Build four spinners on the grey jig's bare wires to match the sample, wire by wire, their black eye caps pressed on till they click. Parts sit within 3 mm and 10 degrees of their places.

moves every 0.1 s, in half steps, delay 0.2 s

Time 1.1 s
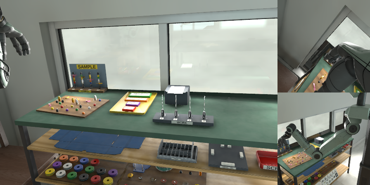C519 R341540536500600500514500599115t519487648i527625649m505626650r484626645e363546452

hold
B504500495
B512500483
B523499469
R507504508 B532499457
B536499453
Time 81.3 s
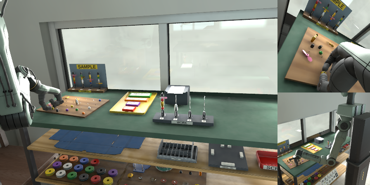C519 R378615535503600505564495576000t522542629i524569631m508552589r486548579e391575428

Rm500500496r500500496
Rm500500496r500500497
Ri500497499m500500496r500501497
Rm500500497r500501498
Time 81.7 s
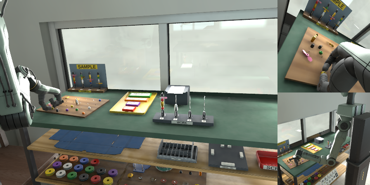C519 R378615535503600504564495576000t522542629i525568631m508553584r486549574e391575428

R500498500r500501498
R500482500
R501464499
R509448498
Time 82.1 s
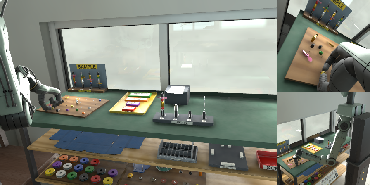C519 R378614535503600504564495576000t522542629i524568631m508553581r486550572e391575428

R523440493500498500500
R550446484500496500500
R576458477499494499500
R591470472499492499500
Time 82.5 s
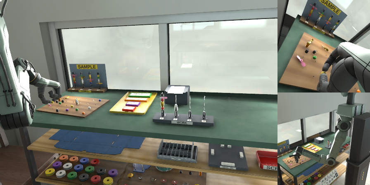C519 R384601533503600505563494577000t522542629i524568631m508553581r486550571e393575427

R597478470500492500500
R598482468500494500500
R597484470499494499500
R598484471499492499500
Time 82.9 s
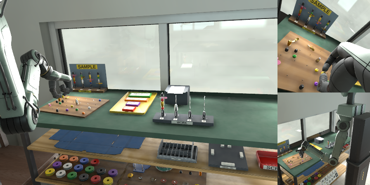C519 R403596527502600505559495581000t522542629i524568631m508553581r486550571e399577419

R598482471500492500500
R597484470501494499500
R597484470500494497500
R597482470499494499500
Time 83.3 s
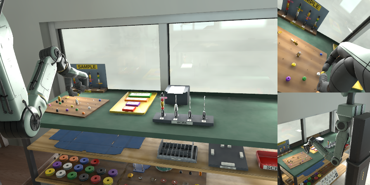C519 R424592521502600505554495584000t522542629i524568631m508553581r486550571e402577414

R598482471499494499500
R598484471500492497500
R597482470501492499500
R597482470500494500500
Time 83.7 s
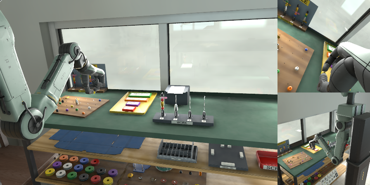C519 R446588514502600505549495587000t522542629i524568631m508553581r486550571e406577415

R597484470499494499500
R598482471499494499500
R596482473499492499500
R597484470499492499500
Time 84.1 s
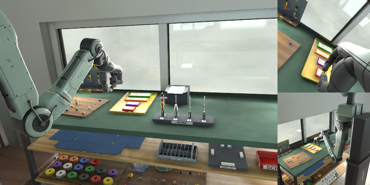C519 R468585507502600505544495590000t522542629i524568631m508553581r486550571e414576420

R597484470500494500500
R597482470500494500500
R598484471500494497500
R598490471500492497500
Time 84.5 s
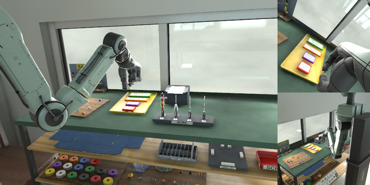C519 R490581501501600505538495592000t522542629i524568631m508553581r486550571e428572424

R598496468500492500500
R598502468500494500500
R598506471499494499500
R594508472500494497500
